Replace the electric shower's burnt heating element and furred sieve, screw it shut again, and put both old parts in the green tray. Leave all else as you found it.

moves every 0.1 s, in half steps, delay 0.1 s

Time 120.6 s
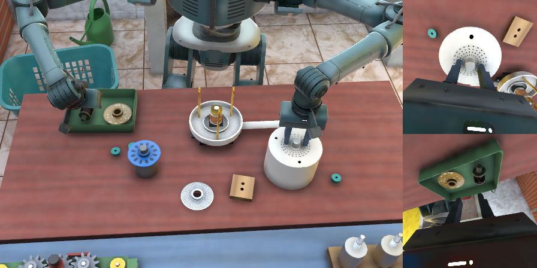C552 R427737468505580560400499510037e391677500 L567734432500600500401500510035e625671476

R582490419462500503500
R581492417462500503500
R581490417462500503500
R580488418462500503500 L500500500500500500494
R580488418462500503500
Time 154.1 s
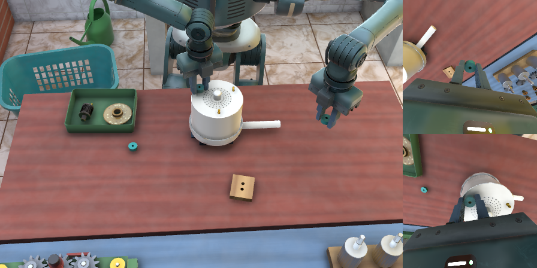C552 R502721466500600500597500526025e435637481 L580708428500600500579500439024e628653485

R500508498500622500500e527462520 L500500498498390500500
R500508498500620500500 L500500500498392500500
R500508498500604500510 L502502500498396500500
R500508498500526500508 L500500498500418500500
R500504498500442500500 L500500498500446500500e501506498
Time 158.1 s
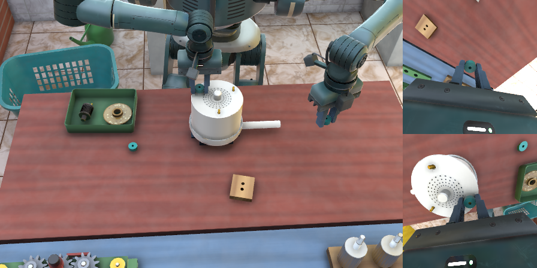C552 R502722466500600500400500507025e428657473 L580708428500600500590500545024e627652485

R500500500500618500500e506476507
R500500500500618500500
R500500500500618500500
R500500500500616500500e508472508
R500500500500618500500
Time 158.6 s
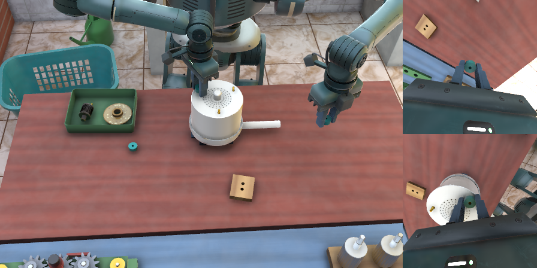C552 R502722466500600500466501594025e430650475 L580708428500600500590500544024e627652485

R500500500500618500500
R500500500500618500500e511470512
R500500500500616500500
R500500500500618500500
R500500500500616500500
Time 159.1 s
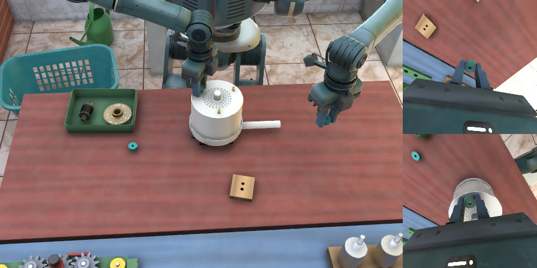C552 R502722466500600499564500577025e432643478 L580708428500600500590500545024e627652485

R500500500500618500500e518466516
R500500500500618500500
R500500500500618500500
R500500500500616500500
R500500498500616500500e525462521
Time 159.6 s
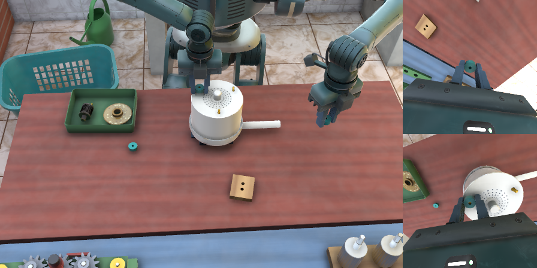C552 R502722466500600500598500483025e437634482 L580708428500600500590500545024e627652485

R500500498500602500510
R500500498500526500508
R500500500500440500500
R498500500500392500500
R500500500500382500500
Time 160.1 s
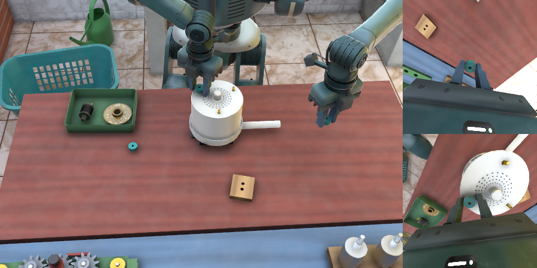C552 R502722466500600500592500462033e437634482 L580708428500600500590500544024e627652485

R500500500500382500500
R500500500500384500500e484530485
R500500502500384500500
R500500500500384500500
R500500500500384500500
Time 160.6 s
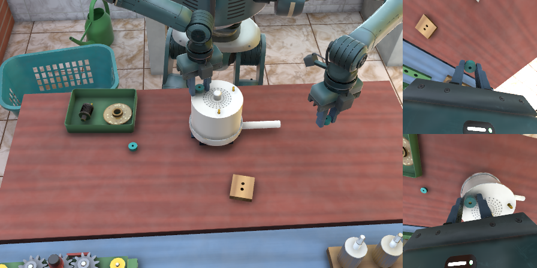C552 R502722466500600500579500561033e432643478 L580708428500600500590500545024e627652485

R500500500500382500500e489526490
R500500500500384500500
R500500500500382500500
R500500500500384500500
R502500500500384500500e494524491
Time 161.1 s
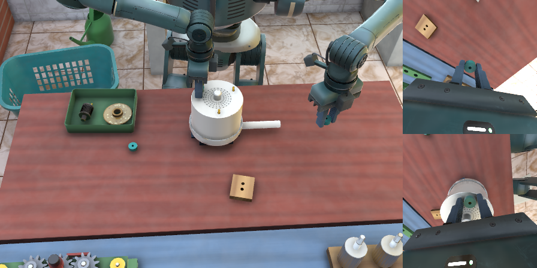C552 R502722466500600499497501600033e430649476 L580708428500600500590500545024e627652485

R502500500500384500500
R500500500500384500500
R500500500500382500500e497520495
R500500500500382500500
R500500500500382502500
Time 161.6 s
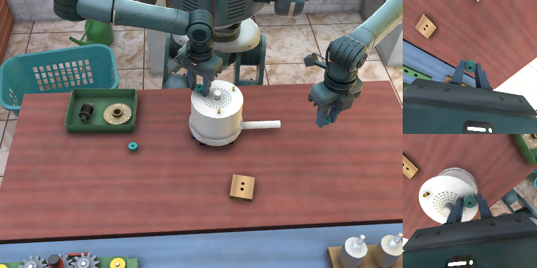C552 R502722466500600499408501538033e428656473 L580708428500600500590500544024e627652485

R500500500500384502500
R500502500500384500500e499514496
R500500500500382500500
R500500500500382500500
R500500500500390500500
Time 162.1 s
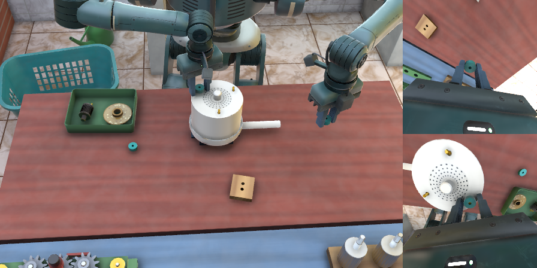C552 R502722466500600499421500439033e428661472 L580708428500600500590500545024e627652485

R500500500500430500500
hold
hold
hold
R500500500500546500485
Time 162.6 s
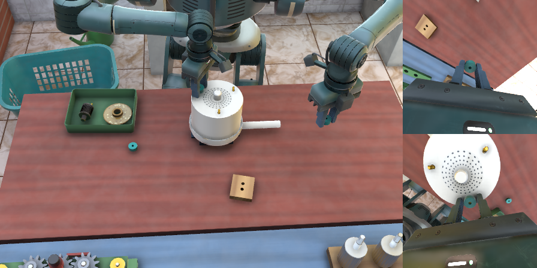C552 R502722466500600499452500412033e427663472 L580708428500600500590500545024e627652485

R500500500500592500500e503482503
R500500500500614500500
R500500500500618500500
R500500500500618500500e503478505
R500500500500618500491
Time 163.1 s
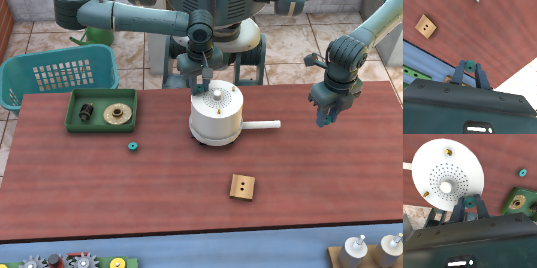C552 R502722466500600499406500466025e428660472 L580708428500600500590500545024e627652485

R500500500500618500500
R500500500500618500500e506474507
R500500500500616500500
R500500500500616500500
R500500500500618500500
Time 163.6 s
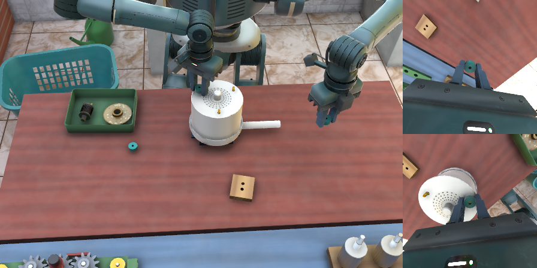C552 R502722466500600500430500572025e429653474 L580708428500600500590500545024e627652485

R500500500500618500500e506474509
R500500500500618500500
R500500500500616500500
R500500500500618500500
R500500500500616500500e513468511
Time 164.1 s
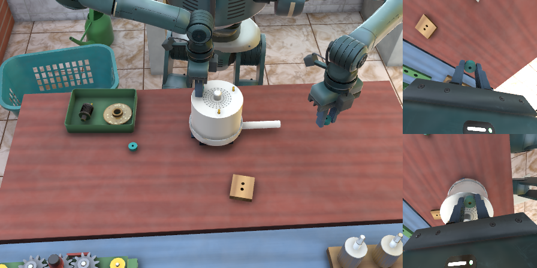C552 R502722466500600500528500596025e431647476 L580708428500600500590500545024e627652485

R500500500498616500500
R500500500498618500500
R500500500500618500500
R500500500500616500500e518466516
R500500498500616500500
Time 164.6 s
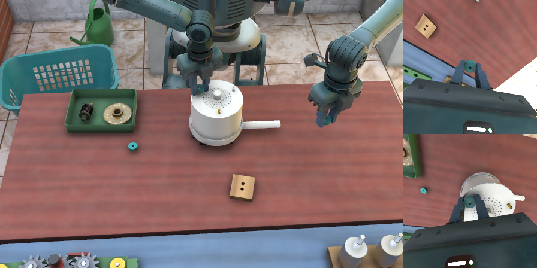C552 R502722466500600500594500534025e433640479 L580708428500600500590500544024e627652485

R500500498500618500500
R500500498500618500500
R500500498500602500510
R500500498500524500508
R500500500500440500500
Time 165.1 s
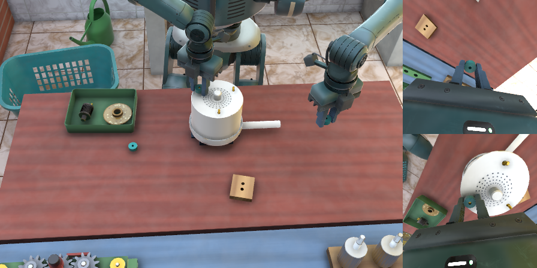C552 R502722466500600500576499436030e439632483 L580708428500600500590500545024e627652485

R500500500500392500500e482528484
R500500500500384500500
R500500500500384500500
R500500500500384500500
R500500500500382500500
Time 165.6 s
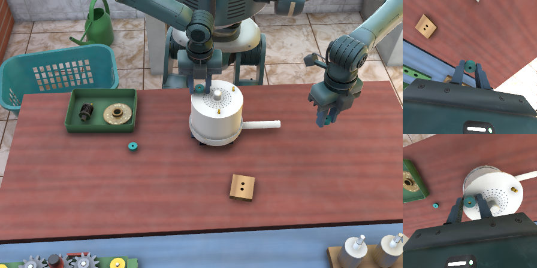C552 R502722466500600500597500524033e434640479 L580708428500600500590500545024e627652485

R500500500500382500500e487528489
R500500500500384500500
R500500500500384500500
R500500500500384500500
R500500500500382500500e492524492
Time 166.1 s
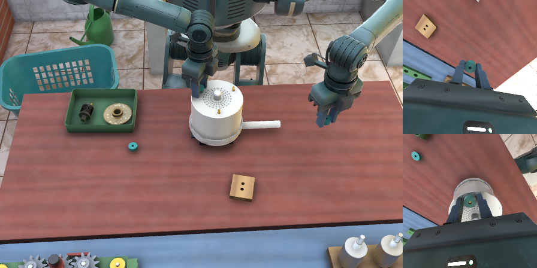C552 R502722466500600500528500596033e430648476 L580708428500600500590500545024e627652485

R500500502500382500500
R500500500500384500500
R500500500500384500500
R500500500500384500500e494522493
R500500500500382500500
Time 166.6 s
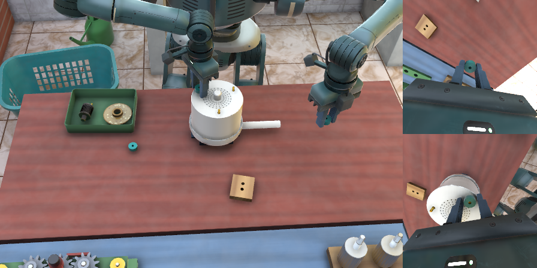C552 R502722466500600499439500579033e429654474 L580708428500600500590500544024e627652485

R500500500500384500500
R500502500500382500500e499516496
R500500500500382500500
R502500500500382500500
R500500500500384502500
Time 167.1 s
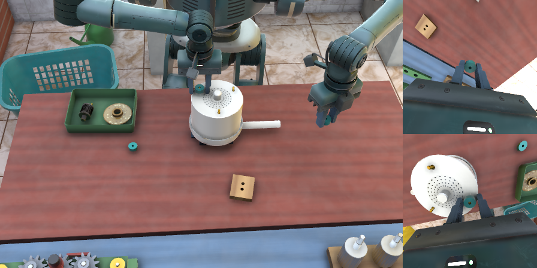C552 R502722466500600499403500476033e428660472 L580708428500600500590500545024e627652485

R500500500500384502500
R500500500500390500500e497514497
R500500500500430500500
R500500500500472500500
R500500500500494500500
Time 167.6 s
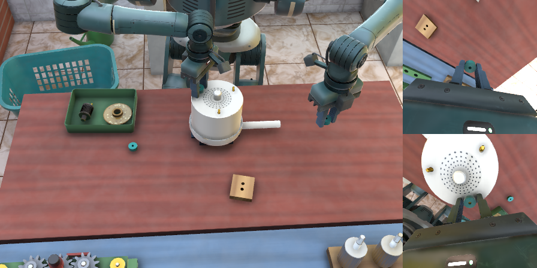C552 R502722466500600500450500413033e427663472 L580708428500600500590500544024e627652485

R500500500
hold
R500500500500508500488
R500500500500546500500
R500500500500586500500
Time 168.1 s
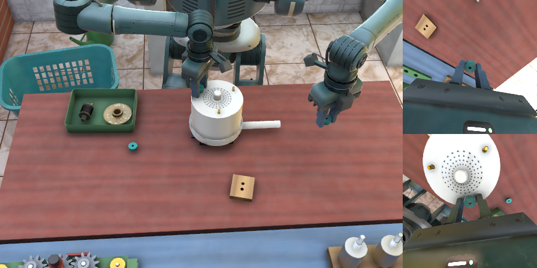C552 R502722466500600500448500415027e428663472 L580708428500600500590500545024e627652485

R500500500500608500500e505478505
R500500500500614500500
R500500500500614500494
R500500500500612500500
R500500500500614500500e503478505
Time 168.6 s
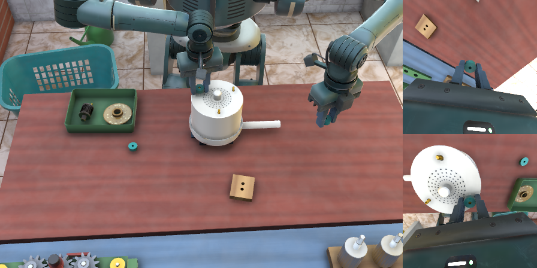C552 R502722466500600500401500483025e428659472 L580708428500600500590500545024e627652485

R500500500500614500500
R500500500500614500500
R500500500500612500500
R500500500500612500500e506472509
R500500500500614500500
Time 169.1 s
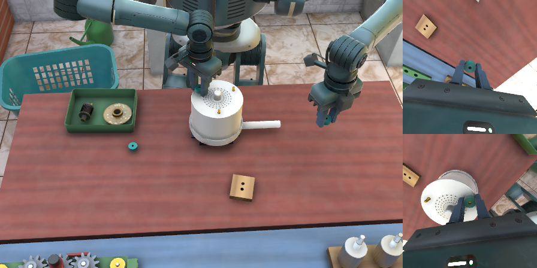C552 R502722466500600500441500581025e429653474 L580708428500600500590500545024e627652485

R500500500500614500500
R500500500500612500500
R500500500500612500500
R500500500500614500500e511472510
R500500500500614500500
